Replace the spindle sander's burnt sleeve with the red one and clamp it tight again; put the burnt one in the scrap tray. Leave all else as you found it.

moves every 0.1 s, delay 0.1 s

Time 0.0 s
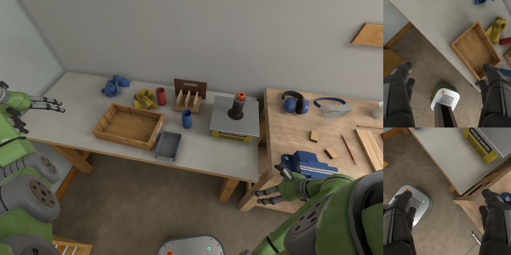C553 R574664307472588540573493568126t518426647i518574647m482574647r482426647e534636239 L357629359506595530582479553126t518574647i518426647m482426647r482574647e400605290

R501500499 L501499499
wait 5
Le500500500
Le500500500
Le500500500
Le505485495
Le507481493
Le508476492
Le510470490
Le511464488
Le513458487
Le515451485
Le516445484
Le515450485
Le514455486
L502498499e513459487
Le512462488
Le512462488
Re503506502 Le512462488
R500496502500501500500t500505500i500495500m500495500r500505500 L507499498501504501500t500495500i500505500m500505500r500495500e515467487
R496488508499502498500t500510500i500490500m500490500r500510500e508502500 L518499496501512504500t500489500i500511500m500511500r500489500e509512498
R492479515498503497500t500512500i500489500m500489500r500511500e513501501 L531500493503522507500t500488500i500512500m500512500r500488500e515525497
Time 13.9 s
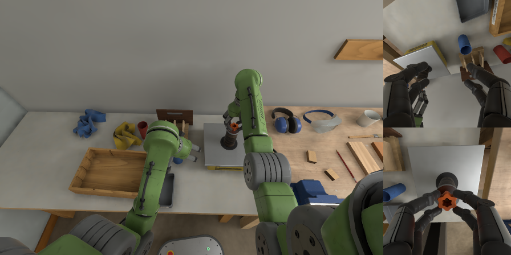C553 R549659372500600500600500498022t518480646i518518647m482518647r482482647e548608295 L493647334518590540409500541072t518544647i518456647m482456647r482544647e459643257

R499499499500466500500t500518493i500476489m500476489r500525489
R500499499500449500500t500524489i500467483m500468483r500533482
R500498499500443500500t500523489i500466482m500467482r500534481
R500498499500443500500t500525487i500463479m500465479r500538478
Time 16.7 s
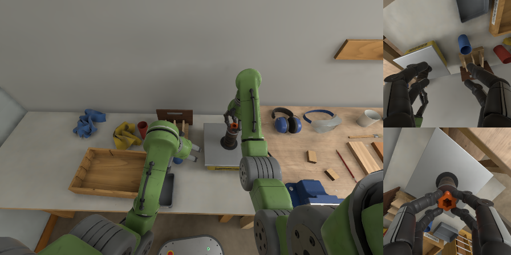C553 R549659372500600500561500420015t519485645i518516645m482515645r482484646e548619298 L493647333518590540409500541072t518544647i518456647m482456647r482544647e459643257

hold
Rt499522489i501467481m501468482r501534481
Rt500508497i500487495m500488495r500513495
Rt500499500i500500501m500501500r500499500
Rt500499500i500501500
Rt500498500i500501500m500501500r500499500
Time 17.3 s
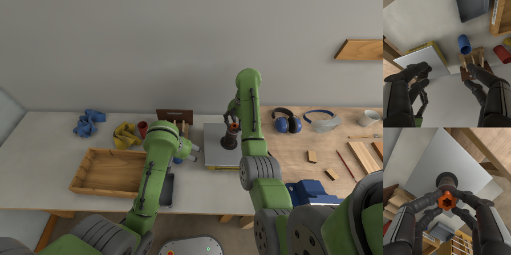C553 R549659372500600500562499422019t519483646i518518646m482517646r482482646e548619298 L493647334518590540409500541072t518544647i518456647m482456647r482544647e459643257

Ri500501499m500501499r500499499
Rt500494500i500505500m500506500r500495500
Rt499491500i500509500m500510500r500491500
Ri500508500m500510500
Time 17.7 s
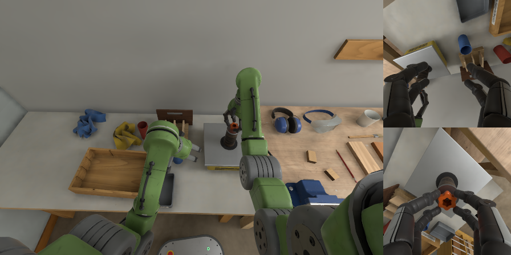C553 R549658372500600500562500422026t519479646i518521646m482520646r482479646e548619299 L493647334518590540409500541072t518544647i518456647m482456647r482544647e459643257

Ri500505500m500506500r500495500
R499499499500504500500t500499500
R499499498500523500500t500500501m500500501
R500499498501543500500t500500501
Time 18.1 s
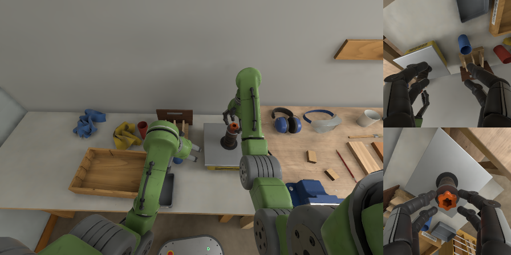C553 R549658372500600500558500418038t519473646i518527646m482528646r482472646e548619299 L493647334518590540409500541072t518544647i518456647m482456647r482544647e459643257

R500500498500554500500
R500499499500556500500
R499499499500556500500
R499499499500556500500
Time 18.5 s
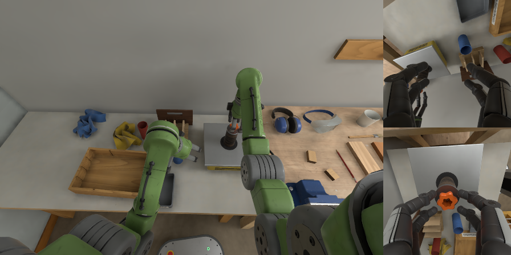C553 R549658372500600500485500401038t519473647i518527646m482528647r482472646e548616298 L493647334518590540409500541072t518544647i518456647m482456647r482544647e459643257

R499500499500556500500
R500499499500556500500
R500499498500556500500
R500499498500556500500e500493500
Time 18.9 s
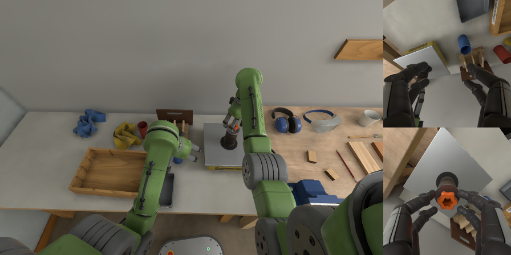C553 R549659372500600500418500443038t519473647i518527646m482528647r482472646e548612297 L493647334518590540409500541072t518544647i518456647m482456647r482544647e459643257

R499499499500556500500
R499499499500556500500
R499499499500556500500
R499499499500556500500
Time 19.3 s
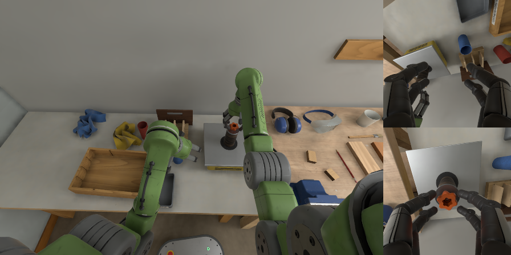C553 R549659372500600500402500521038t519473647i518527646m482528647r482472646e548608296 L493647334518590540409500541072t518544647i518456647m482456647r482544647e459643257

R500499499500556500500
R500499498500556500500e500493500
R500499498500556500500
R499500499500556500500
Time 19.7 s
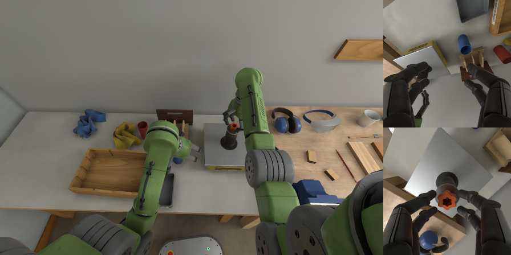C553 R549659372500600500448500585038t519473647i518527646m482528647r482472646e548604295 L493647334518590540409500541072t518544647i518456647m482456647r482544647e459643257

R499499499500556500500
R499499499500556500500
R499499498501556500500
R500499498501556500500e500500500
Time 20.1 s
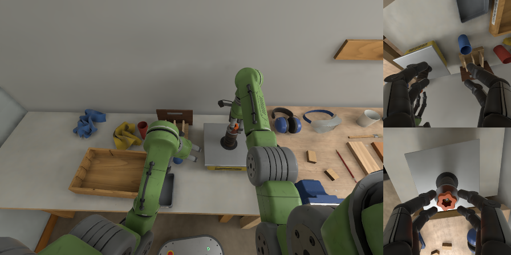C553 R549659372500600500526500596038t519473647i518527646m482528647r482472646e548600295 L493647334518590540409500541072t518544647i518456647m482456647r482544647e459643257

R499499498500556500500
R499499499500556500500e500502502
R499499499500556500500
R500500499500552500500e500503501
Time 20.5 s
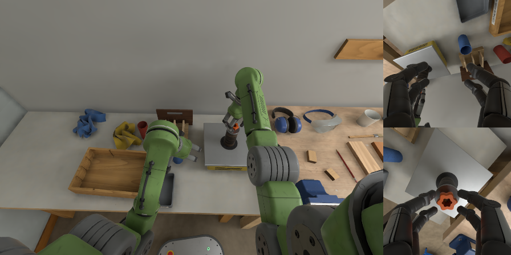C553 R549658372500600500588500547038t519473647i518527646m482528647r482472646e548599295 L493646334518590540409500541072t518544647i518456647m482456647r482544647e459643258

R500499499500533500500 Le499497499
R499500498500513500500e500504501
R499499498
hold
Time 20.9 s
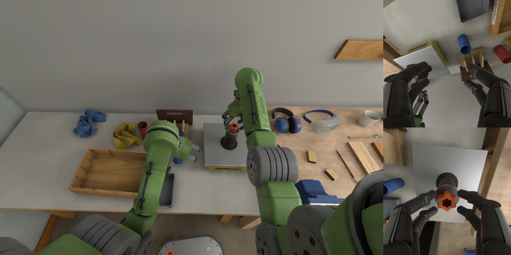C553 R549659372500600500600500509038t519473647i518527646m482528647r482472646e548600295 L493647334518590540409500541072t518544647i518456647m482456647r482544647e459643257

Rt500503500i500498501m500497500r500502501
Rt500505500i500496501m500495500r500504501
Rt500505500m500495500r500505500
Rt500505500i500494500m500494500r500506500
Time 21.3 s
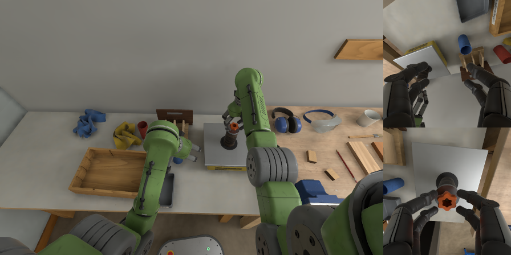C553 R549659372500600500600500509033t519476647i518525647m482525647r482474647e548600295 L493647334518590540409500541072t518544647i518456647m482456647r482544647e459643257

Rt500505500i500494500m500494500r500506500
Rt500505500i500494500m500494500r500506500
Rt500505500i500494500m500494500r500506500
Rt500501500i500494500m500494500r500506500
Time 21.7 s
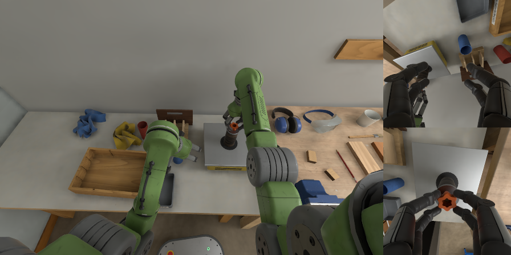C553 R549659372500600500600500509021t519482647i518519647m482519647r482481647e548600295 L493647334518590540409500541072t518544647i518456647m482456647r482544647e459643257

R500499499500497500500t500502499i500498499m500498499r500502499
R500499499500478500500t500511496i500485494m500485494r500515494
R500499499500457500500t500520491i500473486m500473486r500528486
R499499499500446500500t500526487i500465480m500465480r500536479
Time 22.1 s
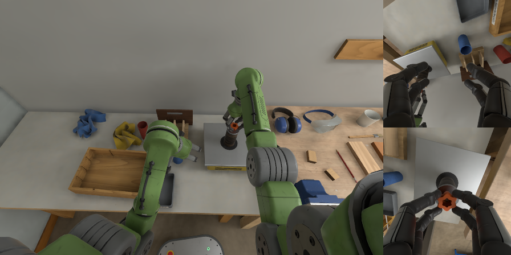C553 R549659372500600500595500530017t519483647i518517647m482516647r482482647e548601295 L493647334518590540409500541072t518544647i518456647m482456647r482544647e459643258

R499498499501444500500m500467481
R500498499501444500500t499523488r500535481
R500497499500444500500e500511503
R500497499500443500500m500468482
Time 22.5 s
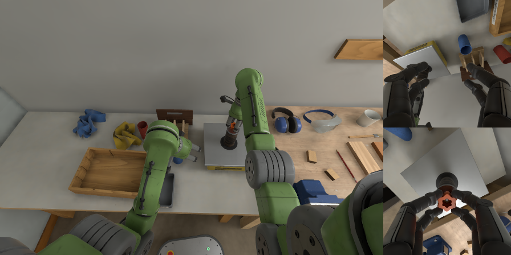C553 R549659372500600500545500589015t519485646i518516646m482515646r482484646e548604295 L493647334518590540409500541072t518544647i518456647m482456647r482544647e459643257

R500497499500443500500
R500497499500444500500
R500497499500444500500
R500497499501444500500
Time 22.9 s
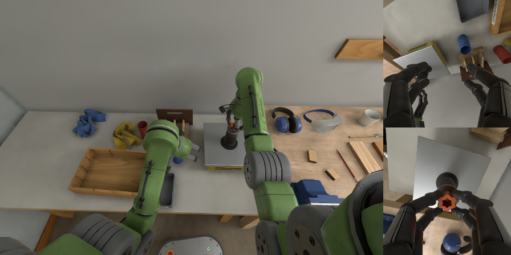C553 R549658372500600500465500594015t519485646i518516646m482515646r482484646e548608296 L493646334518590540409500541072t518544647i518456647m482456647r482544647e459643258

R500497499501444500500
R500497499500444500500e500510505
R500497499500444500500 Le499497498
R500497499500444500500
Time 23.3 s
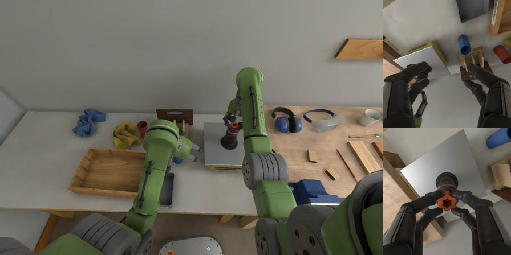C553 R549658372499600500408500539015t519485646i518516646m482515646r482484646e548611296 L493646334518590540409500541072t518544647i518456647m482456647r482544647e460643258

R500497499500444500500
R500497499501443500500
R500497499501444500500e499511505
R500497499500444500500
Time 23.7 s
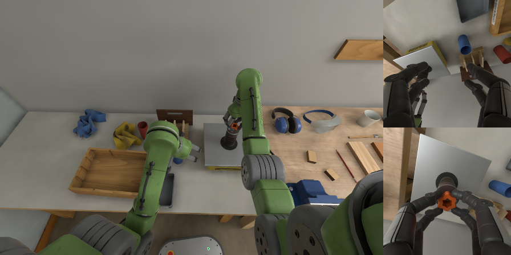C553 R549659372499600500409499460015t519485646i518516646m482515646r482484646e548615297 L493647334518590540409500541072t518544647i518456647m482456647r482544647e459643257

R500496499500444499500
R500496499501444500500e499498501
R500496499501444500500e500497501
R500496499500444500500e500498502
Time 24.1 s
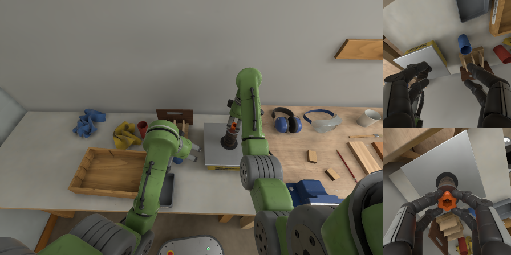C553 R549659372500600500466499406015t519485646i518516646m482515646r482484646e548618298 L493647333518590540409500541072t518544647i518456647m482456647r482544647e459644257

R500496499500444500500e500498502
R500496499501443500500e500499502
R500496499501447500500
R500496499501466500500
